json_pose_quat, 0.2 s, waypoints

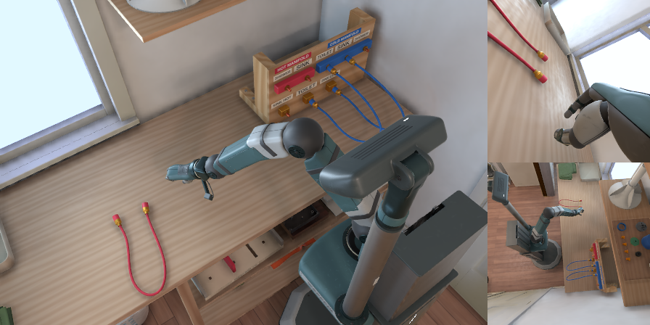R 617 326 73, 42 -5 -90, 61 75 24, 14, tips 16 27 124, 16 67 125, 6 44 74. Base. Camera -252 579 1273, 53 -31 -79, -57 -82 -5
{"arm": {"position": [0.617, 0.326, 0.073], "rotation": [0.213, 0.346, 0.912, 0.053], "gripper": 0.014, "thumb": [0.016, 0.027, 0.124], "index": [0.016, 0.067, 0.125], "middle": [0.006, 0.044, 0.074]}, "base": [0.000, 0.000, 0.000]}

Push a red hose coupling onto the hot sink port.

{"arm": {"position": [0.621, 0.380, 0.068], "rotation": [0.283, 0.250, 0.925, 0.046], "index": [0.015, 0.068, 0.125]}}
